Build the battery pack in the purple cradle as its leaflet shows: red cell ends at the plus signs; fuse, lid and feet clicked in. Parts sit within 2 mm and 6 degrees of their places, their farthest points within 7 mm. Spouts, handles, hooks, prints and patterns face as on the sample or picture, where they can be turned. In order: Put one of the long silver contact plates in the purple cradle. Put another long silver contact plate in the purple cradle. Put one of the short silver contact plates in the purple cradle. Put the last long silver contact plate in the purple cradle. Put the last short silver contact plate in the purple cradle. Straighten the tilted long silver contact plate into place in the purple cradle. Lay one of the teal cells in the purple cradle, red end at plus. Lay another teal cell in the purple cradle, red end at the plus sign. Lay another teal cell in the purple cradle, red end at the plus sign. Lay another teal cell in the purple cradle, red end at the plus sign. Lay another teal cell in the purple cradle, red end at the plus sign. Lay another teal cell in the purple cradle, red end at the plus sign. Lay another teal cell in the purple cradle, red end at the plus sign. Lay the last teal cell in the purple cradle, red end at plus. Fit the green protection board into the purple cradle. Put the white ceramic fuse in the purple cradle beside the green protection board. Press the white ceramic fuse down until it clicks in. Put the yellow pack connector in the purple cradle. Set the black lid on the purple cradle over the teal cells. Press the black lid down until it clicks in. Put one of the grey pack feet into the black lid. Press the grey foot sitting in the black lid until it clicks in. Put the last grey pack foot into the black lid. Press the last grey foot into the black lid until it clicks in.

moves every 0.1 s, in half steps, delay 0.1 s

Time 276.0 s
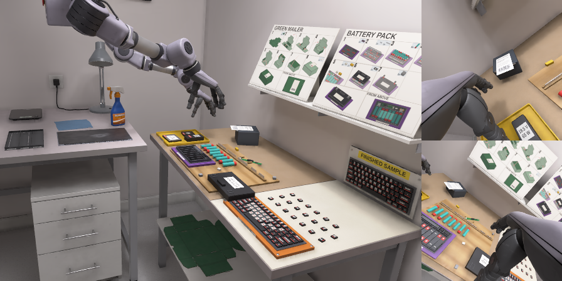C518 R499570570500600500591500542096t515488623i526605624m505606625r484606622l460602603e414497512 L498611696500600500409500458096t515512623i526395624m505394625r484394622l460398603e397537689

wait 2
Lr501511501l500502501
Lr504542494l505524507
Lr505563467l511553495
Lr504552447l512561467
Lr501525456l508540453
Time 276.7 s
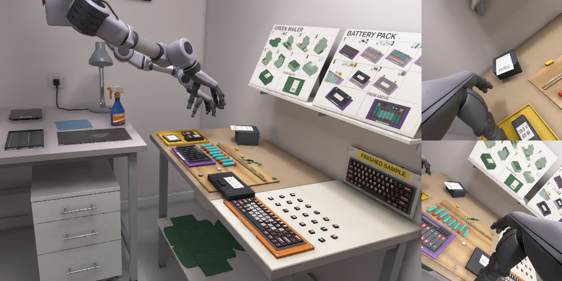C518 R499570570500600500591500542096t515488623i526605624m505606625r484606622l460602603e414497512 L498611696500600500409500458096t515512623i526395624m505394625r488448605l469437607e397537689

Lr500505477l502512464
Lr500501493l499499484
Lr500500495l500499494
B501498497
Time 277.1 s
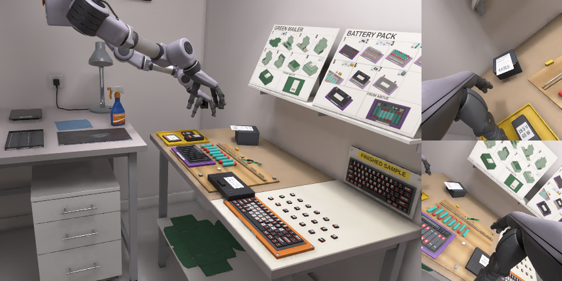C518 R499570570500600500591500542096t515488623i526605624m505606625r484606622l460602603e414497512 L498611696500600500409500458096t515512623i526395624m505394625r489461569l473462562e397537689

B503491489
B506482477
B508472465
B511464455
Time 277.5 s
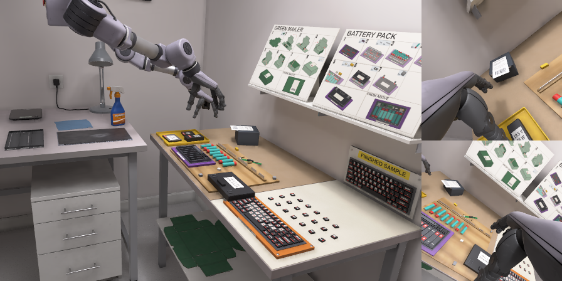C518 R499570560500600500593500537096t515488623i526605624m505606625r484606622l460602603e412497503 L503611686500600500407500463096t515512623i526395624m505394625r489460567l473462560e404537682

B513456446
B514450438
B515444431
B516440425
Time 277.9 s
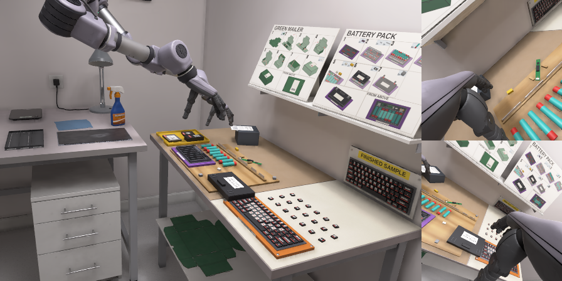C518 R497570522500600500598500522096t515488623i526605624m505606625r484606622l460602603e401497478 L522611645500600500402500478096t515512623i526395624m505394625r489460567l473462560e425537655

B517437420
B517436420
B517435420
B516437422
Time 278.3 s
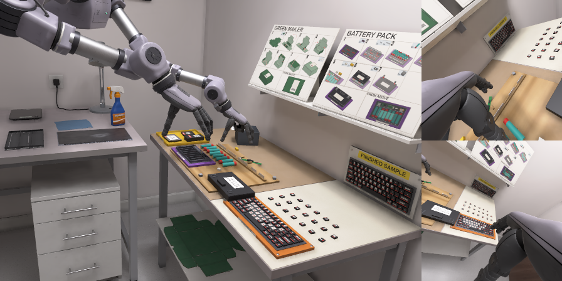C518 R483570469500600500600500498096t515488623i526605624m505606625r484606622l460602603e379497449 L536611583500600500400500502096t515512623i526395624m505394625r489460567l473462560e444537615

B516440424
B515443429
B515448435
B513455444
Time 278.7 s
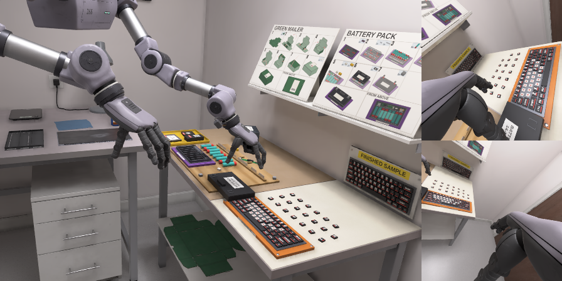C518 R459570423500600500597500476096t515488623i526605624m505606625r484606622l460602603e354497428 L536611522500600500403500524096t515512623i526395624m505394625r489460567l473462560e453537576

B511462452
B509470463
B507478472
B504488484
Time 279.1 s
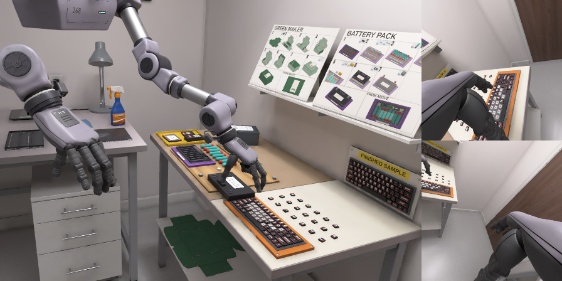C518 R440570399500600500593500464096t515488623i526605624m505606625r484606622l460602603e339497418 L529611487500600500407500536096t515512623i526395624m505394625r489460567l473462560e455537554

hold
hold
hold
hold
